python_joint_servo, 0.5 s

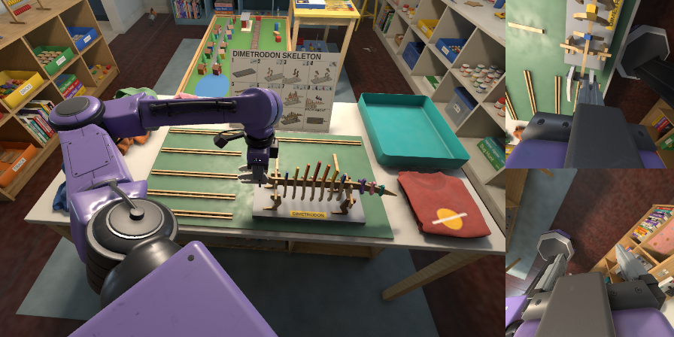R joints 153 6 -53 80 47 -94 -27, 416 -569 379, 0 0 -100, 0 -100 0, 94. L joints 64 88 118 129 -54 -112 31, 382 340 176, 0 0 -100, -72 -69 0, 5. Torso joints 724. Base. Head 47 50. Camera 102 56 675, 43 47 -77, 74 -68 0
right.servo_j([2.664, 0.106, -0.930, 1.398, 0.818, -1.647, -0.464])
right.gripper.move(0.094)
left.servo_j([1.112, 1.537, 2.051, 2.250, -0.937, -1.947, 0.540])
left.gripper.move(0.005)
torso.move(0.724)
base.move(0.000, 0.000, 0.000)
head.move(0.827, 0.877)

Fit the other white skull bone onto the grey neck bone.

left.servo_j([1.105, 1.537, 2.041, 2.249, -0.957, -1.928, 0.530])
left.gripper.move(0.000)
head.move(0.826, 0.877)
